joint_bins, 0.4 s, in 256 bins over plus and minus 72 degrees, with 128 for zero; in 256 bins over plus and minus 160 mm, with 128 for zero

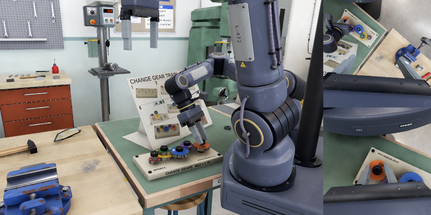R joints 21 74 64 107 -53 86 79, 298 -35 74, -52 1 -86, 2 100 0, 34. L joints -20 9 2 78 -19 100 20, 402 193 418, 0 0 -100, 0 100 0, 110. Torso joints 578. Base. Camera -18 764 449, 50 -81 -29, -85 -53 1

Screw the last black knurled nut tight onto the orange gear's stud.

125 118 129 145 111 115 143 78 128 128 128 128 128 128 128 255 128 128 128 128
